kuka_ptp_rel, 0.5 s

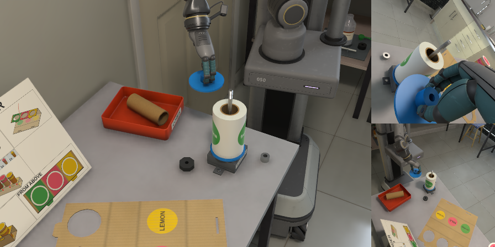R joints 63 7 29 107 37 54 -80, 440 -155 193, 0 0 -100, 90 44 0, 24, tips 13 22 104, 20 59 105, 5 59 105. Torso joints 441. Base. Camera 1316 75 831, -71 -23 -66, -29 96 -3

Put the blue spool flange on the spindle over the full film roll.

PTP_REL {A1 -9.69, A2 4.07, A3 3.06, A4 -18.36, A5 -10.68, A6 5.93, A7 21.01}
GRIP(9.5)
SET_middle({middle_x 0.1, middle_y -1.0, middle_z 0.0})
